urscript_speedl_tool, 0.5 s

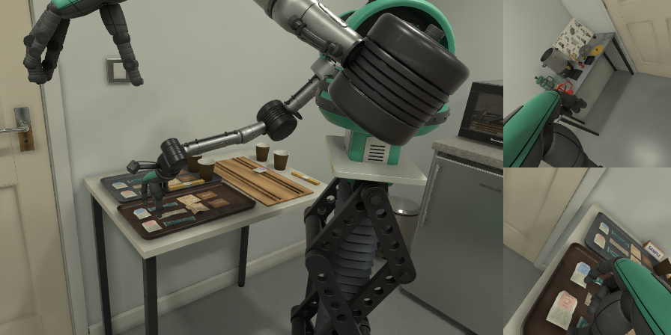R -251 508 964, -1 100 0, -60 -1 80, 44, tips 15 5 125, 21 88 126, 6 40 110, -10 40 66, -22 39 59. L -212 76 512, -1 100 0, 99 1 15, 96, tips 15 12 123, 21 -106 124, 4 -106 125, -13 -107 122, -28 -104 102. Base. Camera 576, 2 35 93, 100 -7 0

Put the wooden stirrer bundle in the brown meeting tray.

speedl(in_tool([0.000, 0.000, 0.000, 0.00, 0.00, 0.00]), a=5) # right
rq_move(31) # right
set_thumb([0.000, -0.032, -0.002]) # right
set_index([0.004, 0.027, 0.000]) # right
set_middle([-0.005, 0.100, 0.036]) # right
set_ring([0.000, 0.000, 0.000]) # right
set_little([0.000, 0.000, 0.000]) # right
speedl(in_tool([0.000, 0.000, 0.000, 0.00, 0.00, 0.00]), a=5) # left
rq_move(0) # left
set_thumb([0.000, 0.000, 0.000]) # left
set_index([0.000, 0.000, 0.000]) # left
set_middle([0.000, 0.000, 0.000]) # left
set_ring([0.000, 0.000, 0.000]) # left
set_little([0.000, 0.000, 0.000]) # left
set_base([0.000, 0.000, 0.000])
